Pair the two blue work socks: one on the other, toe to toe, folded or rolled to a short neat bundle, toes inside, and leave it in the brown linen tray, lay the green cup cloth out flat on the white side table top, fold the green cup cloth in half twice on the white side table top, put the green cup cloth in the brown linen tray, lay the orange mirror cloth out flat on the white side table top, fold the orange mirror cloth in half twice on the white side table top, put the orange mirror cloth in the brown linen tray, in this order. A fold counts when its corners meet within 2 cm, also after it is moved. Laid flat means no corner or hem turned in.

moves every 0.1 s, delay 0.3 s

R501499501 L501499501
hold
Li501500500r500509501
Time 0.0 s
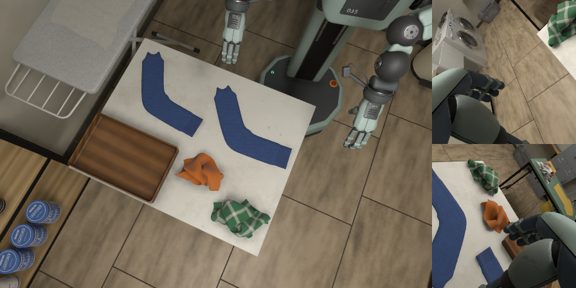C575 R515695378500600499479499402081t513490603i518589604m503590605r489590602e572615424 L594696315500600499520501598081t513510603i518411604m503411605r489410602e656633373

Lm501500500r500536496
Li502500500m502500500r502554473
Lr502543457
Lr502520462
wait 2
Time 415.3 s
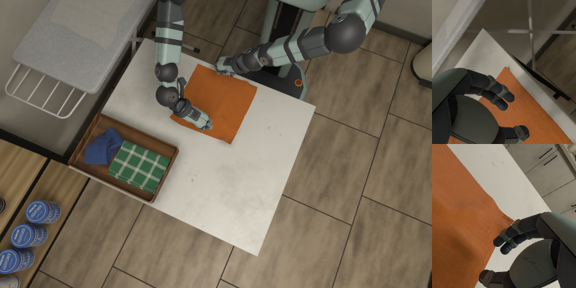C575 R487755337500600500591500459031t512517604i520561605m505561605r492534556e473671407 L510755388501600500591499458031t513482604i520439606m505439605r492466555e578657361

R501510501 L501510501500500500500
R502509502 L501509501
R501506502 L501506501
Ri500501500
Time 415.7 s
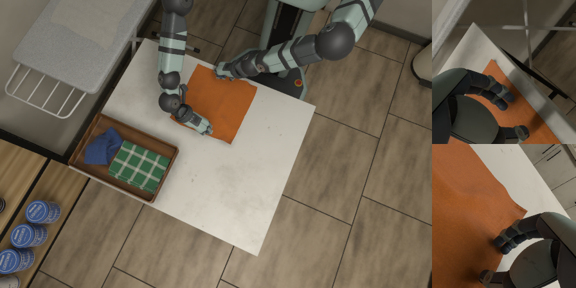C575 R487763336499600500591501458031t512517604i520560605m505561605r492534556e474678405 L509763388501600499591499458031t513482604i520439606m505439605r492466555e575662361

Ri500502500 Lm500499500
hold
Rm500502501 Lm500498500
R500505502t501501501i500502501 L502503499500500501500
R500504502500500499500 L502504499501500502500
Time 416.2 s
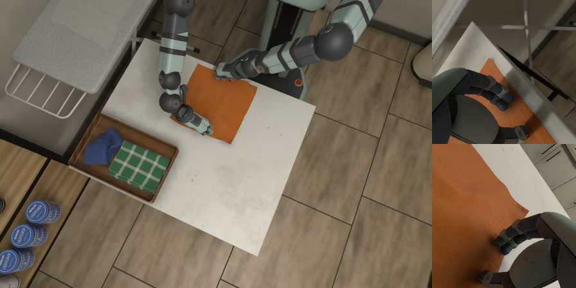C575 R487763336499600499591500458031t512517604i520560605m505560605r492534556e475679405 L509764389500600500591500458030t513482604i520440605m505440605r492466555e575664361

Ri500502501
Ri500502500 Li500499500
Li500499500m500501500
hold
Rt500503500i500499500m500498500 Lt500499500i500501500
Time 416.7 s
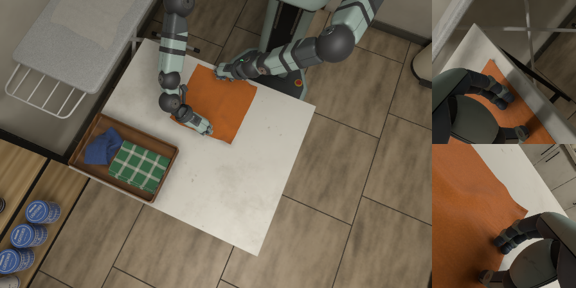C575 R487763336500600499591499458031t513517605i520561606m505561605r492534556e474679405 L509764389498600500591502458031t513482604i520439605m505438605r492466555e576664360

Rt500507500i500495500m500495500 Lt500496500i500505500m500504500
hold
R501504502t500505500i500495500m500495500 Li500505500m500505500
Rt500501499i500495500m500494500 Lt500496500i500505500m500505500
Ri500495500 Lt500495500i500505500m500505500
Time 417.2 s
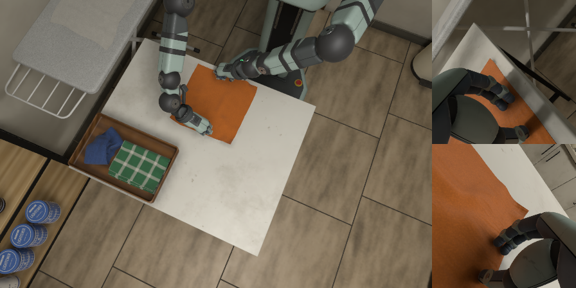C575 R487763336500600499591500458026t513519605i520558605m505558605r492534556e474679405 L509764389499600500591501458028t513482604i520442605m505442605r492466555e576664360

Ri500495500m500494500 Li500506500m500505500
Ri500495500m500495500 Lt500495500i500506500m500505500
Ri500495500m500495500 Lt500494500i500506500m500505500
Ri500494500m500495500 Lt500494500i500506500m500505500
